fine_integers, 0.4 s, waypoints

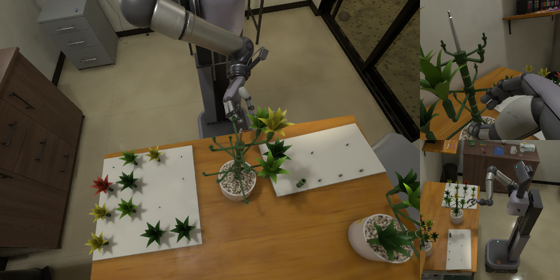R 493 -3 298, 78 34 -53, 42 -90 5, 29, tips 13 19 105, 19 60 106, 6 60 106, -8 34 56. Base. Camera 826 -106 807, -48 -1 -88, 13 99 -9
49288,-257,29780,-25395,-6063,-14267,2887,1266,1855,10468,1948,5979,10573,557,6024,10557,-810,3386,5578,0,0,0

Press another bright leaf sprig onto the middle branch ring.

50268,-819,31383,-24181,-6710,-13988,2900,1283,1805,10465,1946,5992,10571,554,6036,10554,-808,3387,5588,0,3,0
